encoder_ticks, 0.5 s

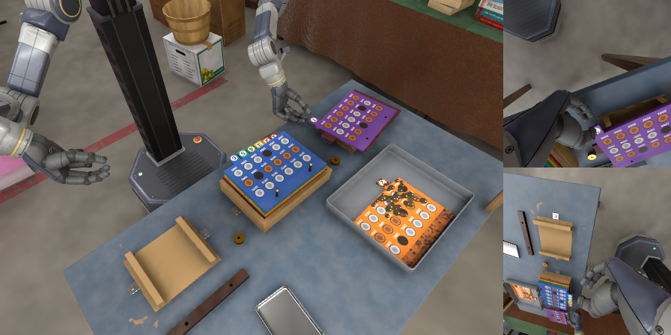R joints 61 60 -38 74 80 -106 119, 536 -352 213, 49 85 -20, -10 -18 -98, 19, tips 15 30 124, 24 64 125, 6 64 125, -10 40 66, -22 40 59. L joints 40 66 -93 86 38 -74 -110, 606 232 44, 88 29 -39, 37 12 92, 19, tips 15 -30 124, 24 -64 125, 7 -64 126, -10 -40 66, -22 -39 60. Torso joints 565. Base. Camera 1064 -380 727, -47 40 -79, 66 75 -2
2744,2725,1620,2890,2958,846,3405,19,15,30,124,24,64,125,6,64,125,-10,40,66,-22,40,59,2508,2800,992,3023,2478,1209,796,19,15,-30,124,24,-64,125,7,-64,126,-10,-40,66,-22,-39,60,565,0,0,2048

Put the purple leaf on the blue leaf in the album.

2744,2725,1620,2891,2959,845,3405,19,15,29,124,24,65,125,7,64,125,-10,40,66,-22,40,59,2469,2813,1020,2930,2507,1245,748,19,14,-30,124,24,-65,125,7,-64,126,-10,-41,65,-22,-39,60,565,0,0,2048
